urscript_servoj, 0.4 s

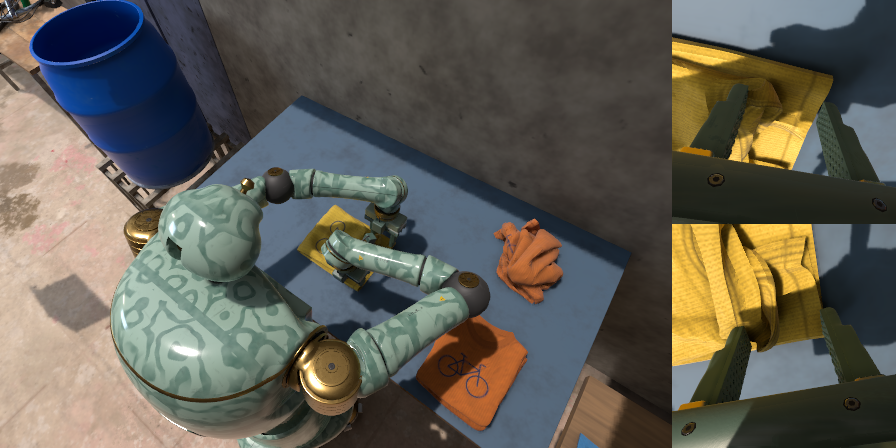R joints 91 27 -102 129 -147 103 74, 358 -75 41, 14 -1 -99, -1 -100 0, 55. L joints 84 -9 -82 56 112 -112 -81, 513 -79 41, -9 0 -100, -1 -100 0, 55. Torso joints 268. Base. Camera 36 -354 1020, 38 37 -85, 60 -80 -8
servoj([1.5907, 0.4684, -1.7848, 2.2520, -2.5573, 1.7891, 1.2835]) # right
rq_move(127) # right
servoj([1.4641, -0.1500, -1.4323, 0.9752, 1.9492, -1.9489, -1.4084]) # left
rq_move(127) # left
set_torso([0.268])
set_base([0.000, 0.000, 0.0000])

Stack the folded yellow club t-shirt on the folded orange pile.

servoj([1.6019, 0.5694, -1.7952, 2.3084, -2.5562, 1.7695, 1.2500]) # right
rq_move(115) # right
servoj([1.4736, -0.2638, -1.4198, 0.8209, 1.9319, -1.9393, -1.4532]) # left
rq_move(116) # left
set_base([0.000, 0.000, 0.0002])
